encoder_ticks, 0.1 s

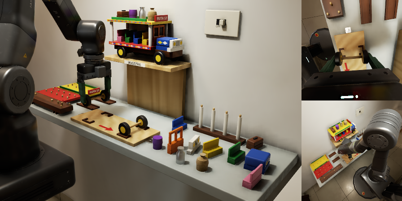R joints -23 28 110 0 42 -63, 418 82 892, 0 1 -100, 100 -9 0, 93. Torso joints 433. Base. Camera -253 -732 1222, 73 61 -32, 64 -77 1
1788,2366,3300,2054,2522,1336,93,433,0,0,2048

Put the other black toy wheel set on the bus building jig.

1802,2387,3313,2051,2494,1284,83,433,0,0,2048
